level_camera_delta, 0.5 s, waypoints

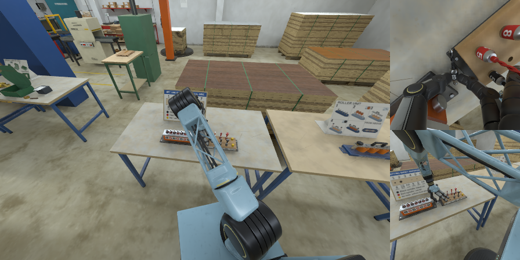R 48 877 767, 8 96 -28, 65 -26 -71, 9, tips 0 -18 175, 30 117 163, 0 14 177, -30 120 161. Camera 908, 0 71 71, 100 0 0

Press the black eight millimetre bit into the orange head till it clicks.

R501488500500500500491t500504499i500501499m500495498r500494504
